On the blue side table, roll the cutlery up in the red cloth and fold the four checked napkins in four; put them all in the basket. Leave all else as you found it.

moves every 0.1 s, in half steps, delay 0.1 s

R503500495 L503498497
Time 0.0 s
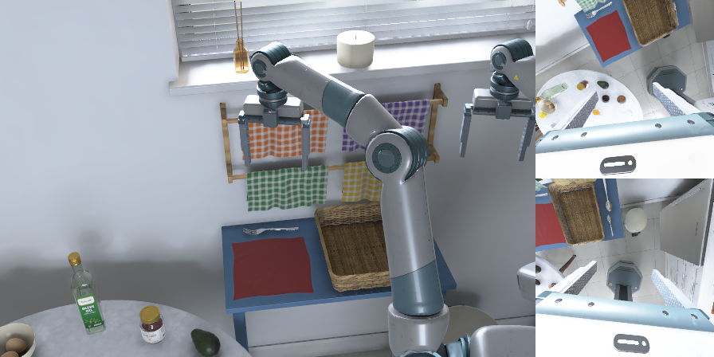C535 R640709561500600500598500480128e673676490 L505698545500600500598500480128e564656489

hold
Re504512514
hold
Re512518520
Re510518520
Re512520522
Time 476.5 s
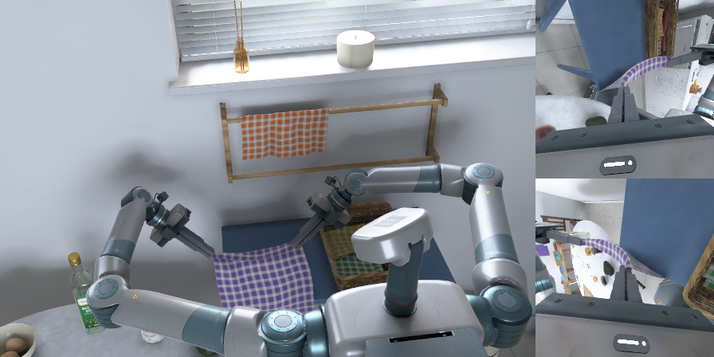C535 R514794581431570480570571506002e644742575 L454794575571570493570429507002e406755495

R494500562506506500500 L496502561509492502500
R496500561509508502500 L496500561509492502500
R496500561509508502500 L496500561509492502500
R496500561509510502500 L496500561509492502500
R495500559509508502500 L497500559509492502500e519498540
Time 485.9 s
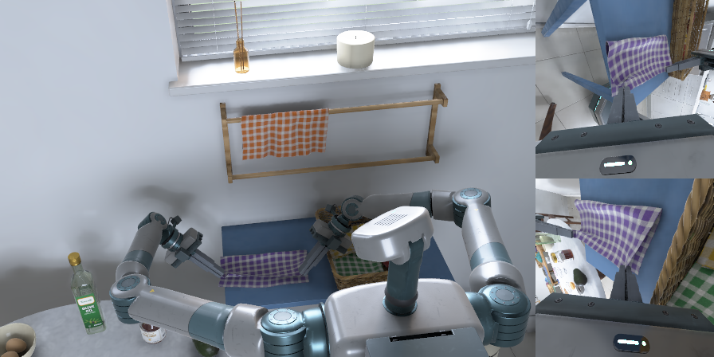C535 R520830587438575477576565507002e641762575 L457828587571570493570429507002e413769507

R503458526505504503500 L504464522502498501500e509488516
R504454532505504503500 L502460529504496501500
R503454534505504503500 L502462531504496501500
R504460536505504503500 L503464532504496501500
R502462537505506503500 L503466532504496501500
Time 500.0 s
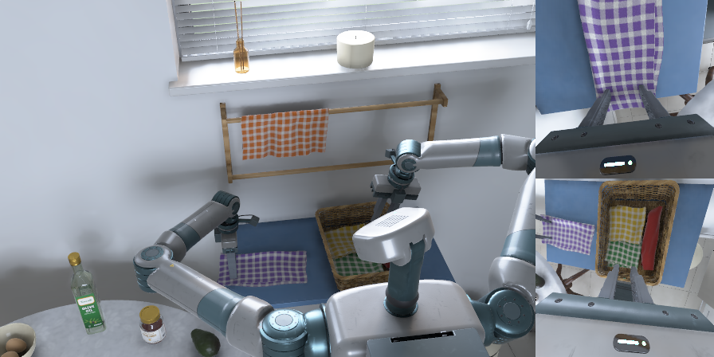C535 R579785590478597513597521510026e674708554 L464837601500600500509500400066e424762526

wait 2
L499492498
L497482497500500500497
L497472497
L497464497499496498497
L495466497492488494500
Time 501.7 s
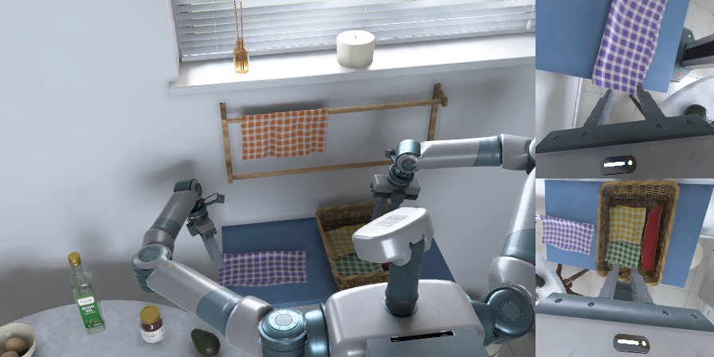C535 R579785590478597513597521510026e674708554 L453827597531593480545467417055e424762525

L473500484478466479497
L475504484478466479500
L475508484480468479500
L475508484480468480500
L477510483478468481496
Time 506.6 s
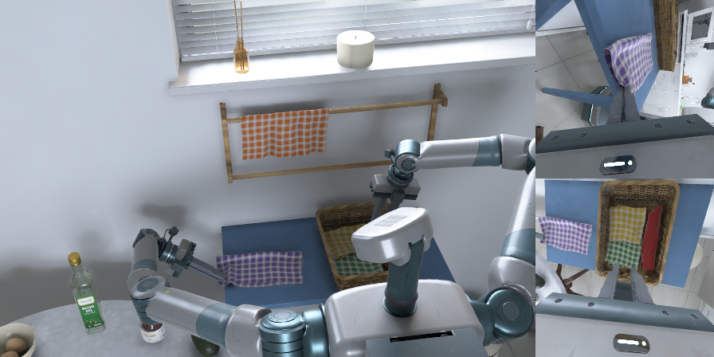C535 R578785590478597513597521510026e674708554 L457836589585552489551414494003e422781517

hold
R506498498 L506490498501500502500
R510498499498500501500 L506484498501500504500
R515498502 L508472498501500510500
R519500503499500502500 L510464497502500514500
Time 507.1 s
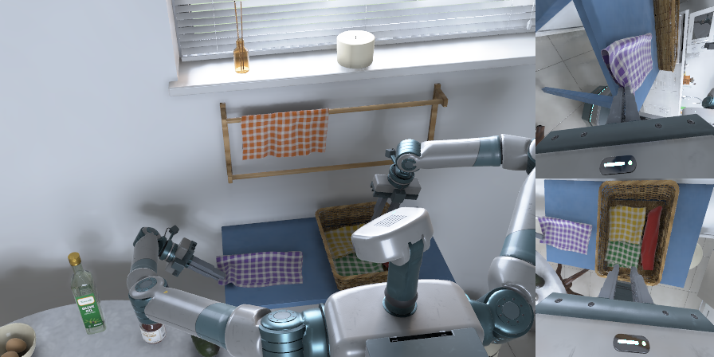C535 R579785590478597512597521509026e674709554 L458835589584554489553416494002e420779515

R522500504 L514456498501500520500
R524500504 L518454499500500525490
R526498505501500502500 L523450500500500529500e483448492
R530498504499500504500 L527448499501500533500
R537498507 L531446498500500537500
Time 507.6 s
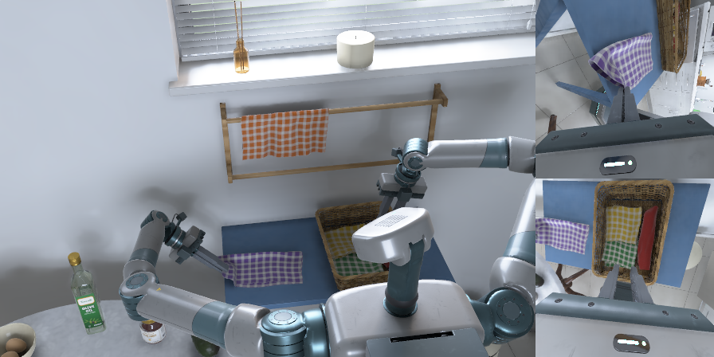C535 R584785591476597511597523509026e679711552 L461825590572568489568427493002e416770512

R541498506499500504500 L537444498500500539500
R543498505501500504500 L539446498498500540500
R543498505501500504500e535512482 L541450499500500539500
R541498506 L539458498499500542500
R538498504499500502500 L537464498499500542500
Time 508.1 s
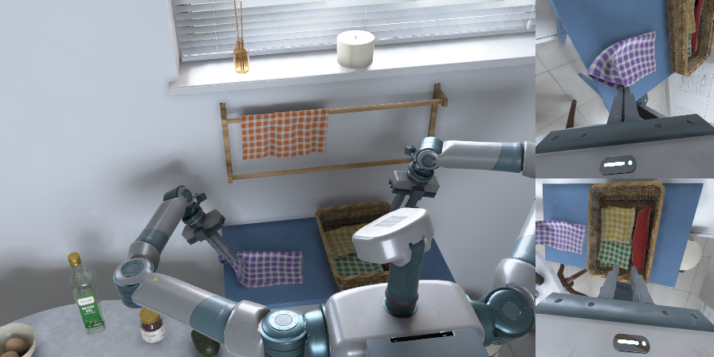C535 R592785593474596511596525509026e687714548 L469815589550586489586449493002e415759514

R536498503499500502500 L534472497499500544500
R532500504 L535476499499502542500
R530498504501500504500 L533478499499500544500
R530498502 L533480499499500544500
R530498502501500504500 L532482497499500544500e546456556
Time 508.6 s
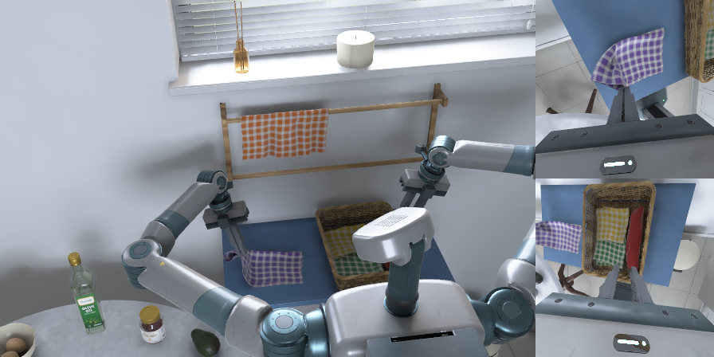C535 R599785594471595511596528509026e693717545 L476810590520597488597479494002e421751523

R530500502 L532484497499500544500e551462559
R530500502499500502500 L532490497499500544500e555466560
R530498504 L535494499499500544500e563474564
R530498504499500502500 L537500498499500544500e569470564
R532498504501500504500 L539500498499500544500e575464565
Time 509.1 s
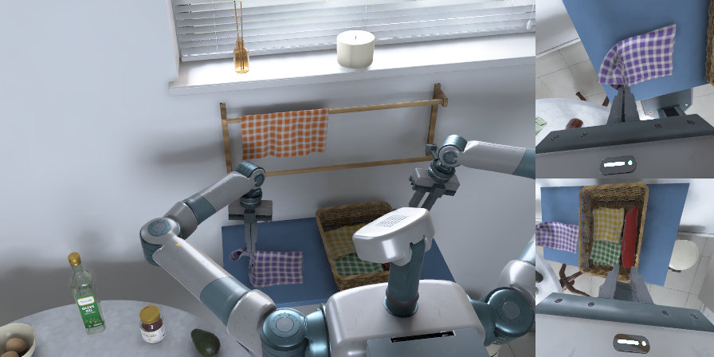C535 R605785595470595511595529509026e697719542 L482809589492599488600507494002e430745532

R534498503 L539504498499500544500e586454566
R534498501501500504500 L539504498499500544500e591450562
R532498502 L539508498499502544500e602448562
R530500502499500502500 L539510498499502542500e609452560
R528498503 L541512497500500539500e617458557
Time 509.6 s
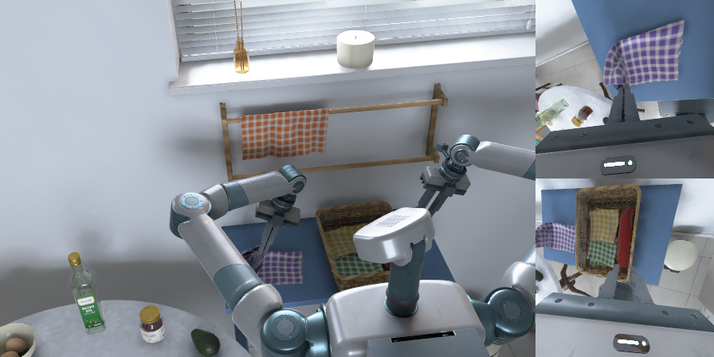C535 R612785596467594511594532509026e703722538 L492810589458590488591541493002e452733548

R526498503499500502500 L541514497500500537500e620466553
R521498503 L541518497501500535500e620472546
R519498503501500502500 L543524499500500531500e615494543
R518498504 L543530499500500529500
R516498504501500502500 L543534499501500527500
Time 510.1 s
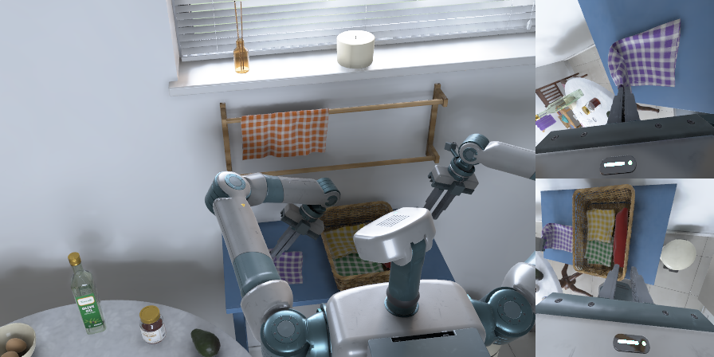C535 R617785597466593510594533509026e705724536 L500814589439578487579561493002e472728556

R513496503 L539536498501500518500
R511496503 L539538498
R511496503 L534538497499500498500
R509498502 L534538497500500492500
R507498502 L531536498501500489500
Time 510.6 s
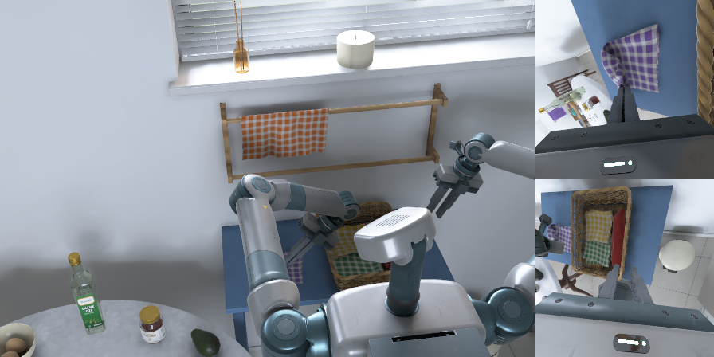C535 R621785598465593510594534509026e707725534 L509823589432572487573568493002e488736562

R502498501 L528534497501500487500
R501498502501500502500 L524532498501500487500
R499498502 L522528498501500487500
L516524498501500489500
L510518497500500492500
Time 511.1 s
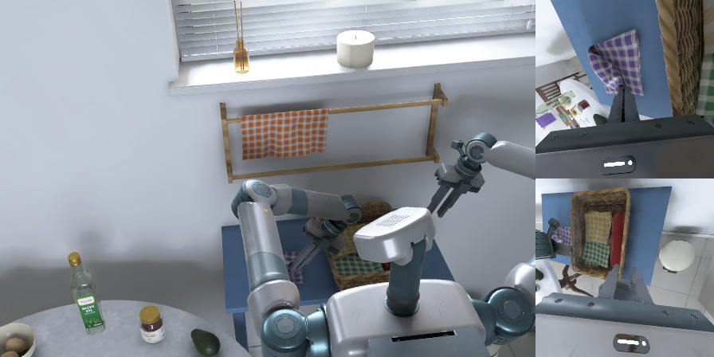C535 R621785599464593510593535509026e707726534 L515830589438578487579561493002e488740562

hold
hold
hold
R498498499 L499498498
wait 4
R497496497 L496500499
R495496497 L494500500
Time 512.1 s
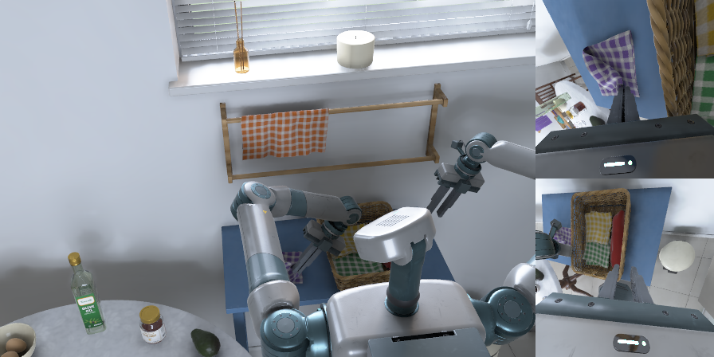C535 R621785600464593510593535509026e707726534 L515831589440579487580560493002e487741562

hold
hold
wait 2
L499504496501500498500e504498501
L499508496501500498510
L499510496503500495504
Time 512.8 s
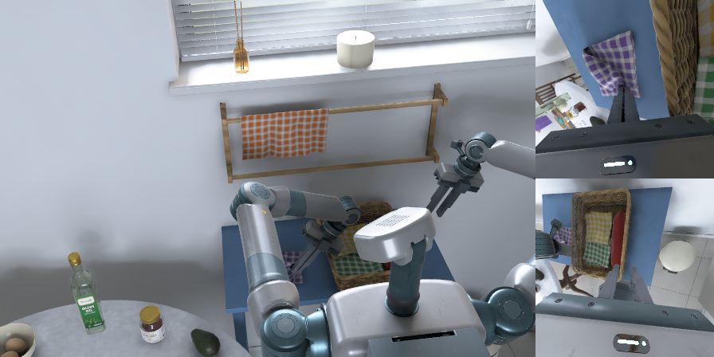C535 R621785599464593510593535509026e707726534 L515832589440579487580560493002e487741562

L499508496500500494497
L501504496502500491500
L503500497499500490507
L508498498501500489500
L510496499501500487500
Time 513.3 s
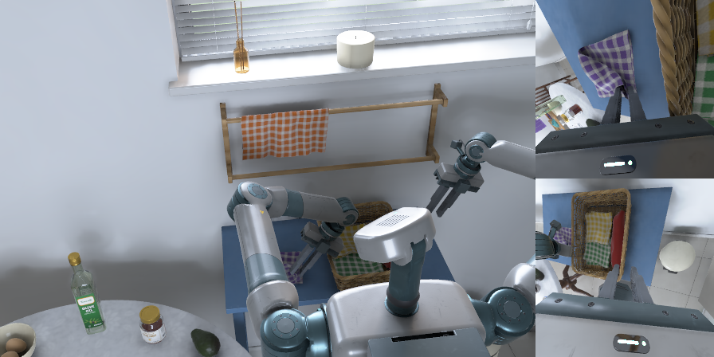C535 R621785599464593510593535509026e707726534 L515833589444582488583556494016e485741562

L516496500502500483500
L520494499500500477504
L522492498501500473500
L522488496500500469500
L520476497500500469500
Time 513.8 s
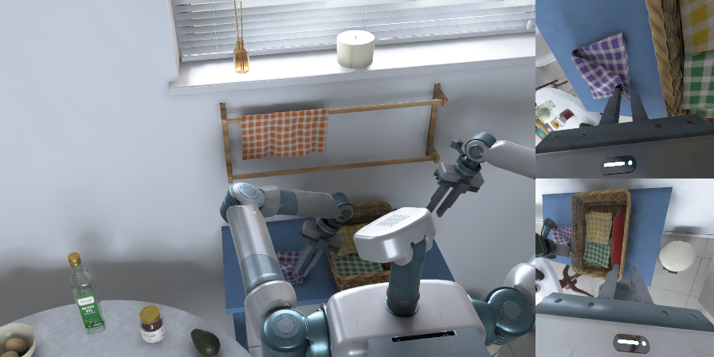C535 R621785599464593510593535509026e707726534 L519833589457589488590543494020e477740560

L518464497500500469504
L514452498500500471500
L508448498502500470500
L497448495507498473500
L484452494512494476505
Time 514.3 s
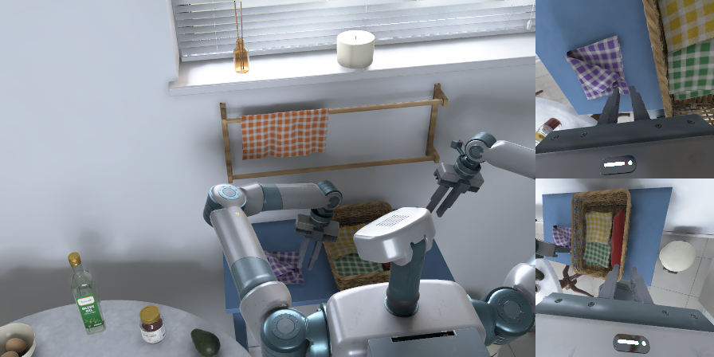C535 R621785599464593510593535509026e707726534 L523825589477597489597522494024e464737555

L468454490517492477500e417478454
L458458489517492479500e411480447
L456466489514494482500
L462476491511496487500
L478486494
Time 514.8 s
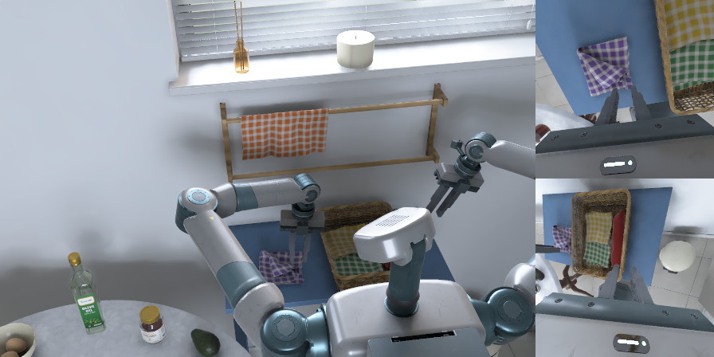C535 R621785599464593510593535509026e707726534 L516816588493600499600507500029e447733545

L489494497
hold
hold
hold
hold
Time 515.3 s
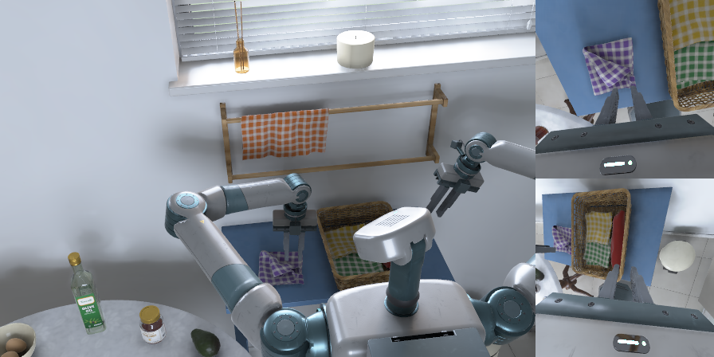C535 R621785599464593510593535509026e707726534 L514815587495600501600505501029e445733543

L491498498500496494500
R499498498 L481498499502492485503
L467500501504486476500
L459502501504484470500
L455502502505482465500
L455500504505482464500
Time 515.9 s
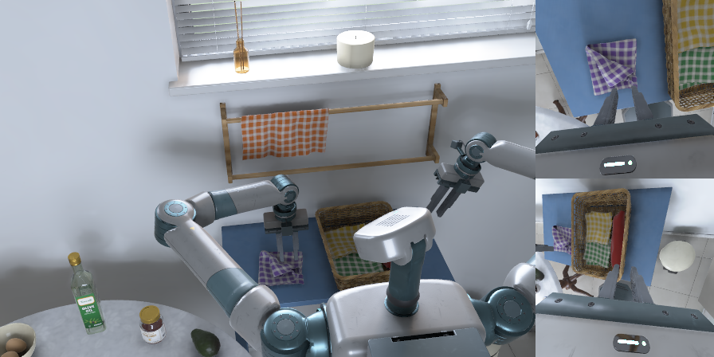C535 R621785600464593510593535509026e707726534 L509815588508600502599492508032e433738534

L458502505504480462500
L462502506504480462500
L464504506505480464500
L466504505507480463500
L468506504509482464500
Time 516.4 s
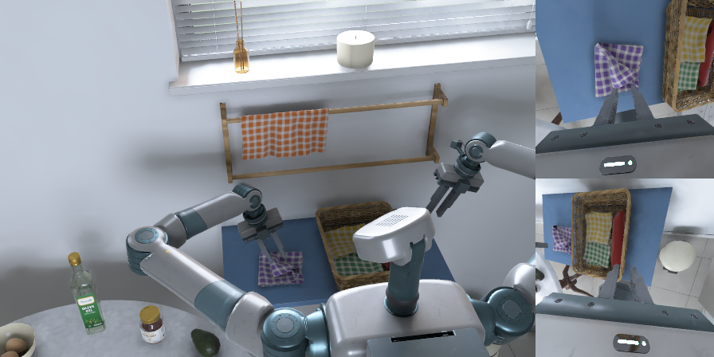C535 R621785599464593510593535509026e707726534 L500816589534594508591465521032e419747519

L468508504511482464500
L469510506513482465500e458536430
L469512506516480467500
L471514508516480467500
L475516507515480465500
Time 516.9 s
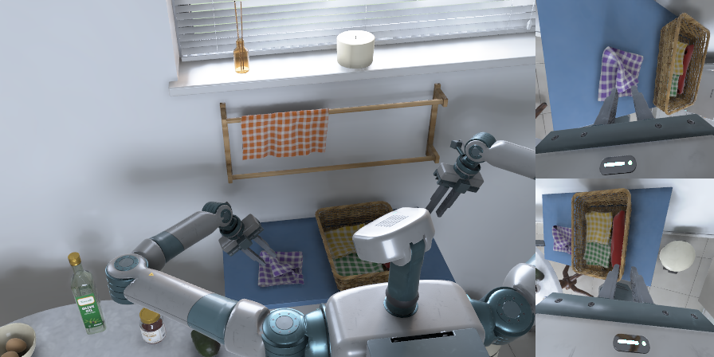C535 R620785599464593510593535509026e707726534 L494818591553582520577443528032e411753507

L479518508515482465500
L484520509515482465500
L490522509514482469500
L494522510515482471500
L503524510516482473500
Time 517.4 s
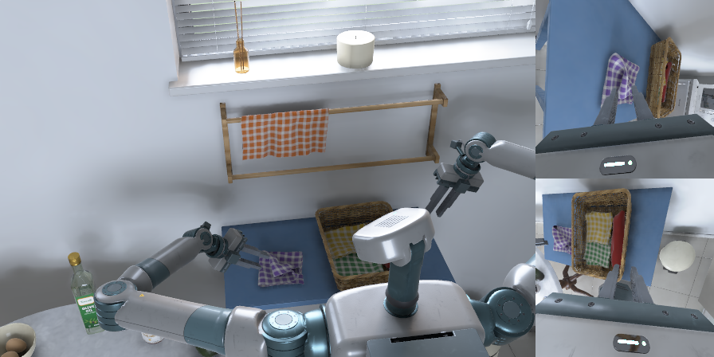C535 R620785599464593510593535509026e707726534 L490823593568562538555422530032e406764492

L507526511516482475500
L508524508513486480500
L506518507509488487500
L505510503506494492500
hold
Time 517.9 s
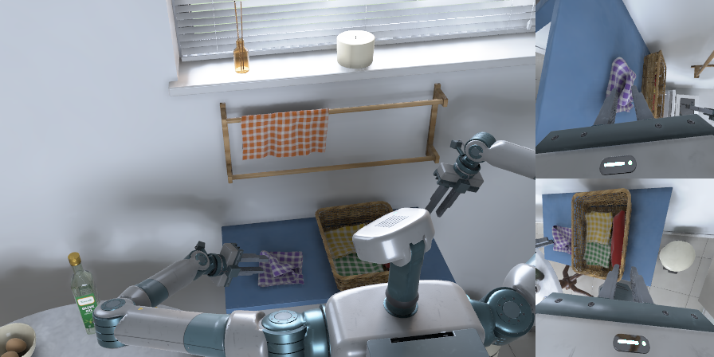C535 R620785599464593510593535509026e707726534 L491828595572548550540412528032e405770488

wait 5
L502498499
hold
hold
hold
L509500504
L517502508501498502500
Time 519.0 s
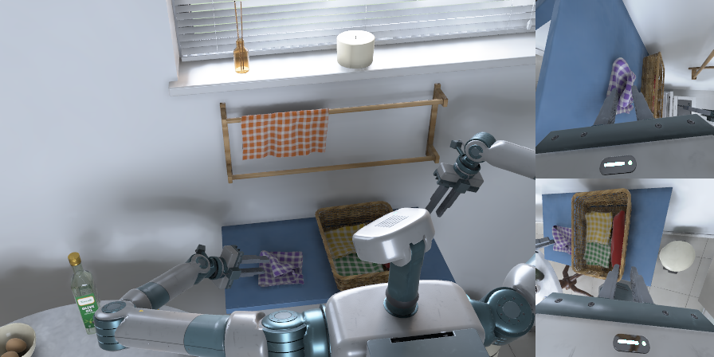C535 R620785599464593510593535509026e707726534 L491828595572547551538411527032e405772488

L526504512
L530504511
L533504508
L535502505
L532500504
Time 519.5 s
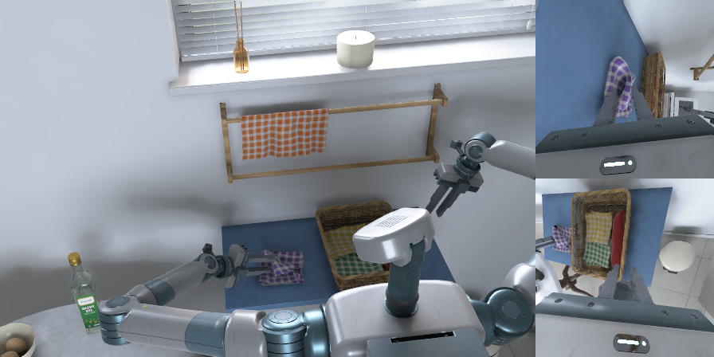C535 R620785600464593510593535509026e707726534 L497830598571547552538412527032e407772492

L530500502e510492528
L519498501
hold
hold
L501498498500500500492
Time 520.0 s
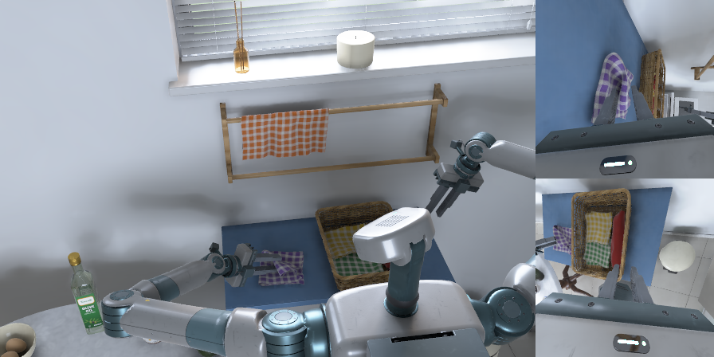C535 R620785600464593510593535509026e707726534 L501830598571547552538412527032e408770496

hold
L501498498
hold
L501498498500500500488
hold
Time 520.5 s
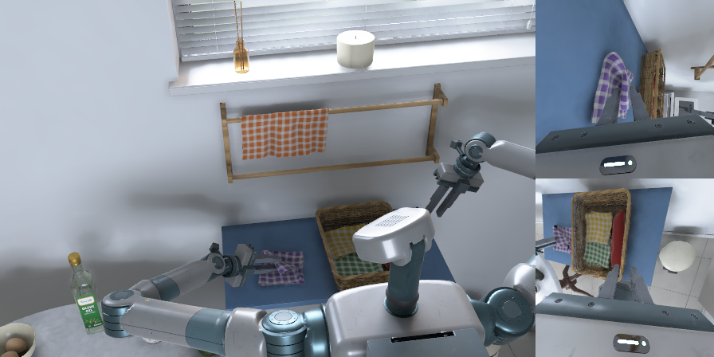C535 R620785599464593510593535509026e707726534 L501830598571547552538412527013e408770496

hold
hold
L499498498500500500494
L499498498500500500494
L499498498500500500495
hold
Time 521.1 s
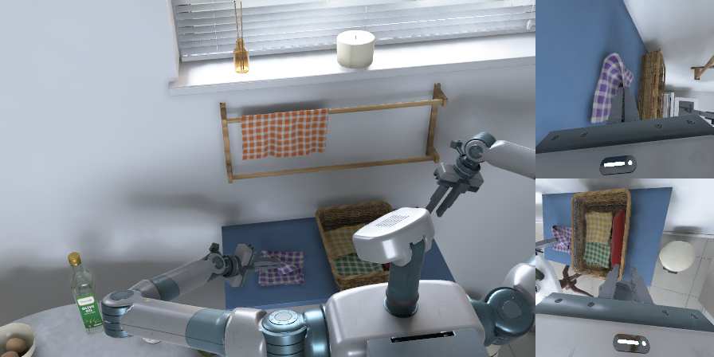C535 R620785599464593510593535509026e707726534 L501830598571547552538412528002e408770496

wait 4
L504496501495498505500
L505492503491494511500
L506488507486490516500
L506486507484486519500e513414548
L506486509482484519500e517422549
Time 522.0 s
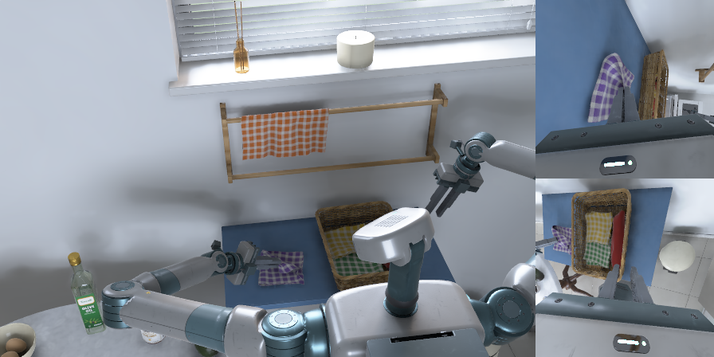C535 R620785599464593510593535509026e707726534 L502829599568552552541415532002e409763500

L506486509479482522500e524434551
L508486512478480525500e530446556
L506488515476480527500
L506492515476478525500
L508494514475480523500
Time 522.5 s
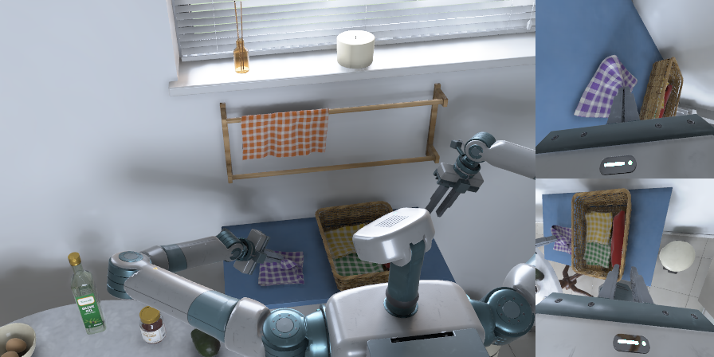C535 R620785599464593510593535509026e707726534 L503827601550572549550430551002e414748513

L508496514473480522500
L509498512471482522500
L509498512471482522500
L509498512471482522500
L510498514470482520500
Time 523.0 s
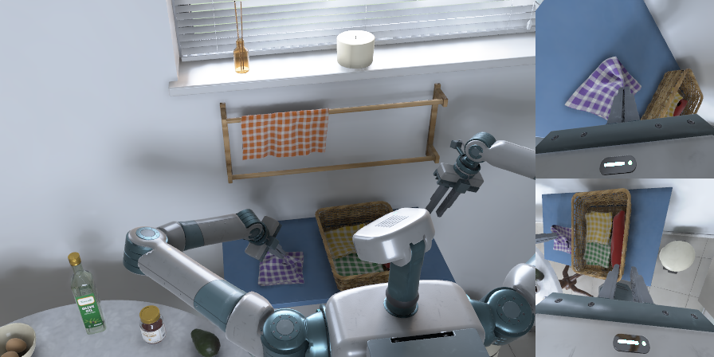C535 R621785600464593510593535509026e707726534 L505826605532586540551448569002e423742524

L510500514470482520500e575460571
L510500514470482520500e579468570
L510502514470482520500e583474569
L510502514470482519500
L508504514469482517500
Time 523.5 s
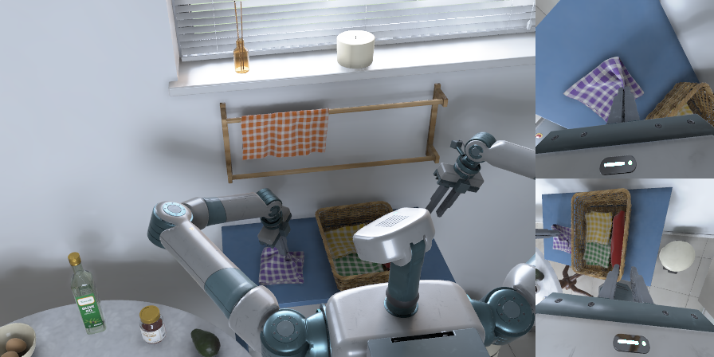C535 R621785600464593510593535509026e707726534 L507827608514596523547473584002e438734538

L508508512469482515500
L508512514469482515500
L510514514471480514500
L510516514473482514500
L509516510476484511500
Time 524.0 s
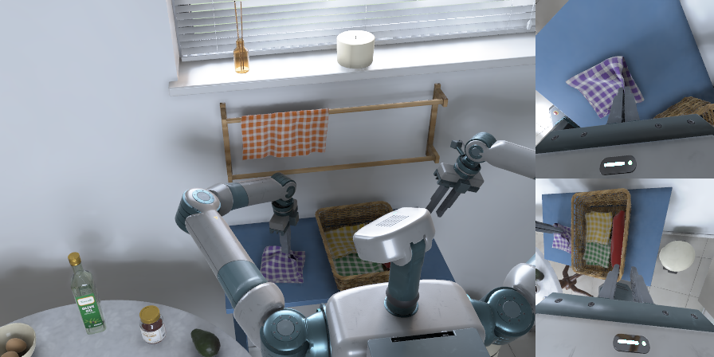C535 R621785600464593510593535509026e707726534 L509829612500600499535501594002e457736551

L506514507481488507500
L503510503488492503500
hold
hold
L499498498
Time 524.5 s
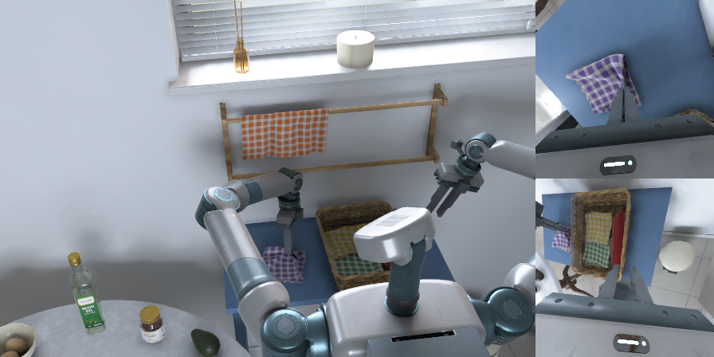C535 R621785600464593510593535509026e707726534 L510832613497599488528512595002e464739555

hold
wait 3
L495500497
hold
hold
L498498499
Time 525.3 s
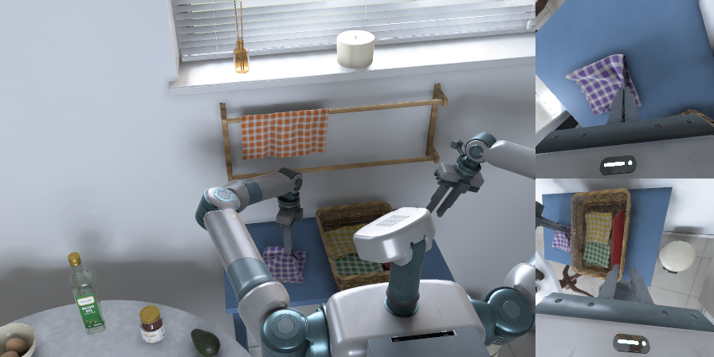C535 R621785600464593510593535509026e707726534 L510832613497599488528512595002e464739555

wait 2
L500502500500498500500
L502506501500496500500
L505510503500494500500
L505510505502492499510
L504508507504492499508
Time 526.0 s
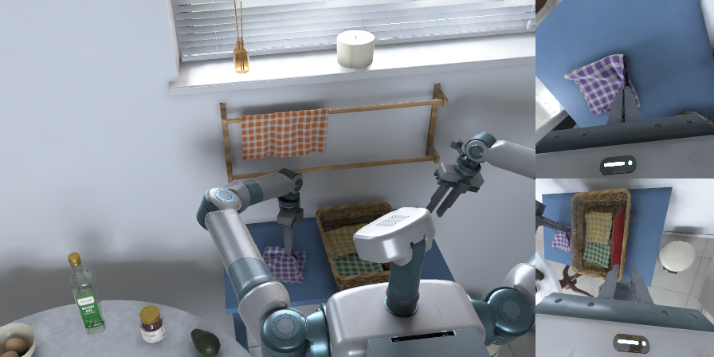C535 R621785600464593510593535509026e707726534 L511834614497599488526512596012e465740556

L504504507508492498500
L503502510510494497504
L503500512512496497500e498494499
L505498517514498496500
L508498521514498496500
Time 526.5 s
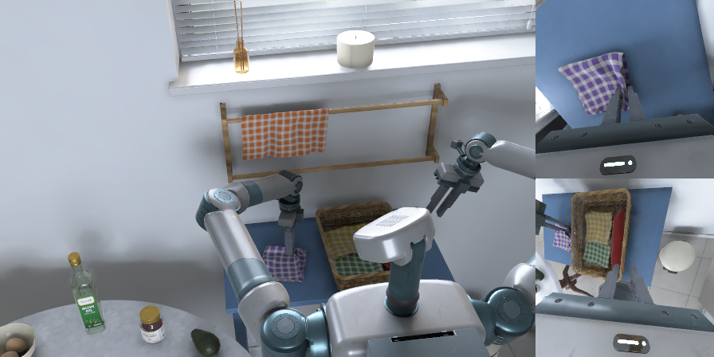C535 R621785600464593510593535509026e707726534 L512834616499600494522507597015e464740555

L508498521514500498500
L506498521514500498500
L504496522514502496503
L499492521514506496500
L498482517514510496500
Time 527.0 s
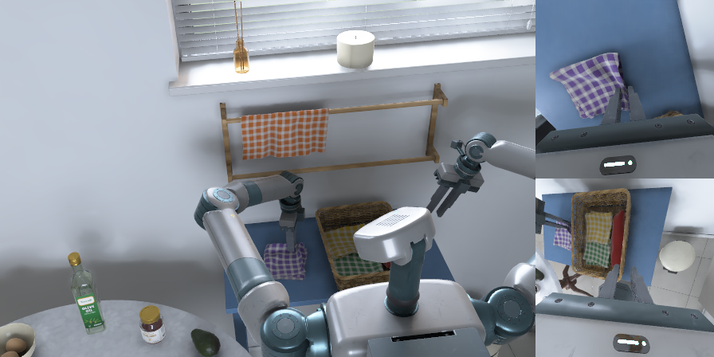C535 R621785600464593510593535509026e707726534 L513834622501600504522496597018e463739555

L497474513512514497503
L496466507508522498500
L492466500504530499503
L488466493500536500500
L482466486500538500500
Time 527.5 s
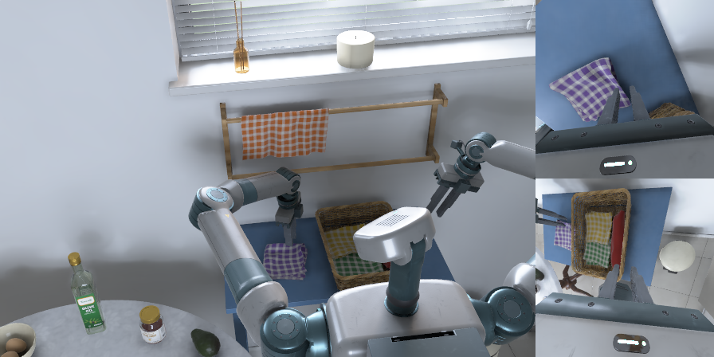C535 R621785599464593510593535509026e707726534 L513829624503600509536490593024e460737553

L476464482498538501500
L470462475498536501505e472482481
L467460470498536501500
L463460464498536501500
L468466467498530501500
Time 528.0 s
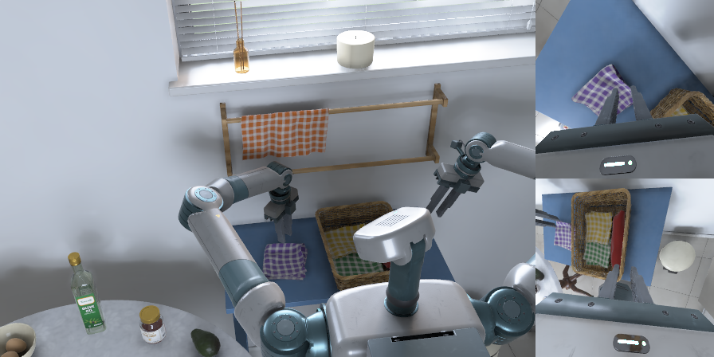C535 R621785600464593510593535509026e707726534 L507821619505600507562491578029e452733548

L474474472500522500500
L485484483500512500500
L493492489500506500500
hold
hold
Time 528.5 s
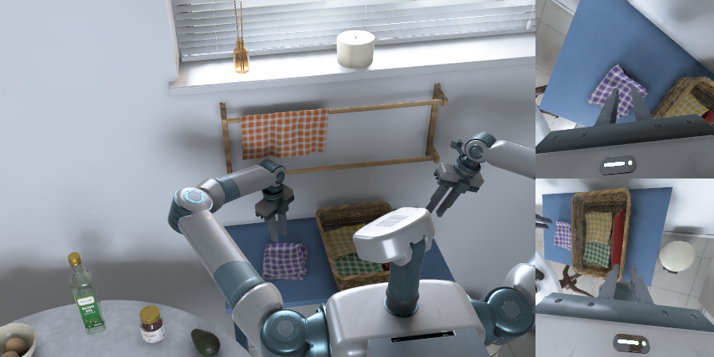C535 R621785600464593510593535509026e707726534 L503817615506600506570491571029e448731545

hold
L492500494498508501503
L484500488499516502505
L476502482497528505500
L471502477497536505500
L470502475497540505500
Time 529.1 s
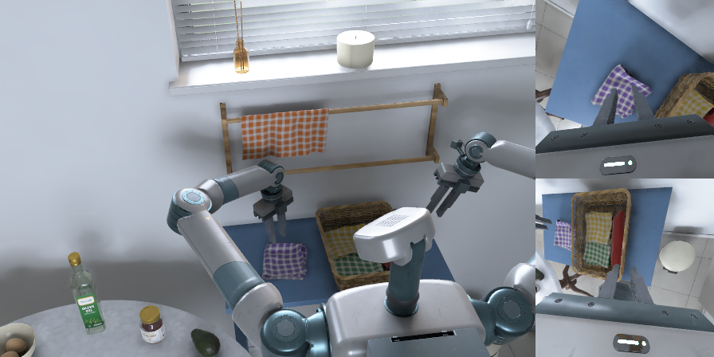C535 R621785600464593510593535509026e707726534 L501818614505600504577493564034e446732544

L471504477495542505505
L473506478495542505500e495504497
L476508480496542507500
L478510481498542507500
L481512482497542505500
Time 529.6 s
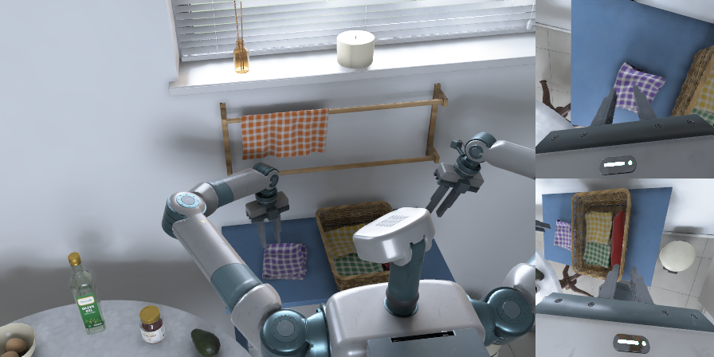C535 R621785600464593510593535509026e707726534 L496819610502600501591498541039e444732542

L484518486499542502500
L484522488498542501503
L487530489500542500500
L489534491500542500500
L492532492500534500500e499518502
